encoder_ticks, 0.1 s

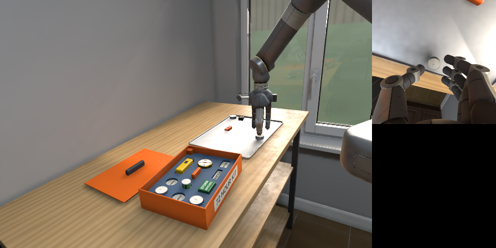R joints 16 51 11 88 -26 50 33, 669 -90 60, 0 0 -100, 70 -72 0, 43, tips 0 -35 176, 30 32 178, 0 32 178, -30 32 178. Torso joints 860. Base. Camera -116 608 484, 86 -37 -35, -42 -90 -9
2234,2628,2177,3046,1752,2611,2428,43,0,-35,176,30,32,178,0,32,178,-30,32,178,860,0,0,2048

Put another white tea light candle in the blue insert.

2233,2633,2175,3044,1753,2607,2430,43,0,-34,176,30,31,178,0,32,178,-30,32,178,860,0,0,2048
